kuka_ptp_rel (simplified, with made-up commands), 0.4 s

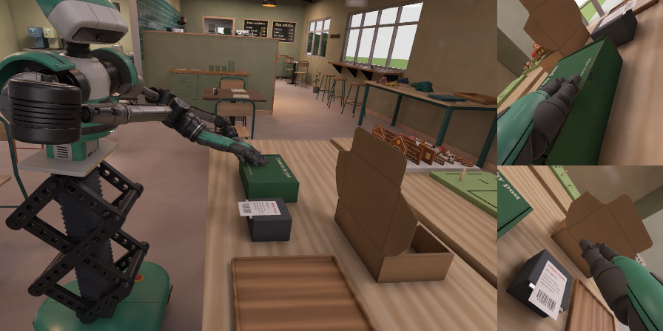R joints 108 62 -110 132 33 -77 74, 496 -205 974, 25 -27 -93, 97 7 24, 29, tips 55 104 74, 27 143 97, 4 153 102, -17 142 101, -40 122 85. L joints 48 55 -58 96 88 -32 -29, 547 150 835, 18 -24 -95, -63 72 -30, 30, tips 55 -104 75, 26 -144 96, 4 -154 101, -18 -146 97, -40 -123 85. Torso joints 256. Base. Camera 495 -936 1315, 6 92 -39, 100 -5 5

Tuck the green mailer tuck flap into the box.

R: PTP_REL {A1 -3.73, A2 -4.50, A3 -4.43, A4 -1.77, A5 -16.43, A6 -9.14, A7 4.12}
R: GRIP(29.1)
L: PTP_REL {A1 0.00, A2 0.08, A3 0.01, A4 0.12, A5 -0.05, A6 0.02, A7 0.09}
L: GRIP(28.0)
L: SET_middle({middle_x 0.6, middle_y 1.5, middle_z 0.8})
